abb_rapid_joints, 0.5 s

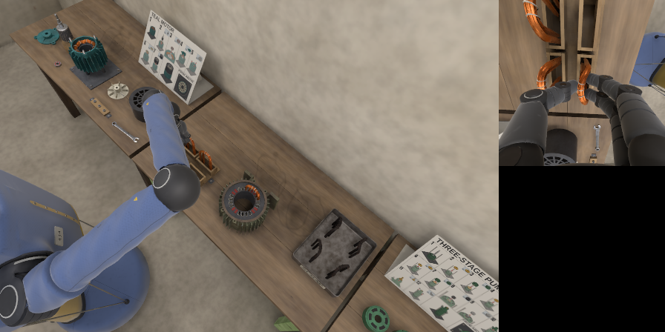R joints 122 2 -111 100 -65 28 -10, 663 181 127, 0 0 -100, -95 -32 0, 10, tips 0 -17 176, 15 15 178, -15 15 178. Torso joints 482. Base. Camera 515 -570 1360, 28 38 -88, 88 -46 8
MoveAbsJ [122.0,2.5,-110.8,100.3,-65.2,27.8,-10.5], vmax, fine, tool0;
g_MoveTo 9.5;
Set_thumb [0.0,-16.9,175.9];
Set_index [15.2,15.4,177.7];
Set_middle [-15.2,15.0,177.8];
Set_torso [481.6];
Set_base [0.0,0.0,0.0];

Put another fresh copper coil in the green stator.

MoveAbsJ [128.2,3.0,-108.7,97.8,-68.2,35.3,-13.2], vmax, fine, tool0;
g_MoveTo 0.0;
Set_thumb [0.0,-0.8,168.9];
Set_index [15.2,1.4,172.7];
Set_middle [-15.2,2.0,172.8];
Set_base [0.0,0.1,0.0];
